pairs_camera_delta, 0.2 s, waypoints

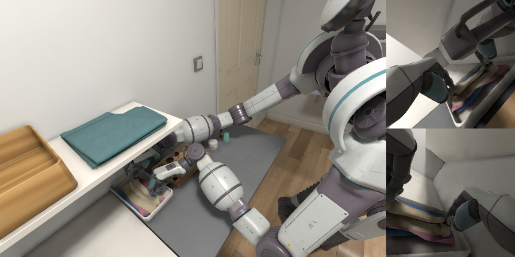R -300 237 911, -38 88 29, -79 -15 -60, 0, tips 21 55 151, 29 67 153, 6 67 153. L -166 284 816, -37 88 29, 79 14 60, 0, tips 21 -54 150, 30 -67 153, 5 -68 153. Base. Camera 755, -9 -82 -57

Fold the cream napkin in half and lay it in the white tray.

R: position x=+4 y=-12 z=-2 rotation rx=-0.6 ry=-0.1 rz=+0.6 thumb thumb_x=+2 thumb_y=+8 thumb_z=-3 index index_x=+0 index_y=-7 index_z=-3 middle middle_x=+0 middle_y=-2 middle_z=-1 | L: position x=+5 y=-12 z=-1 rotation rx=+0.0 ry=-0.2 rz=+0.8 grip=+1 thumb thumb_x=+2 thumb_y=-8 thumb_z=-3 index index_x=+0 index_y=+6 index_z=-2 middle middle_x=+0 middle_y=+1 middle_z=+0 | base forward=-1 left=+0 turn_left=+0.0
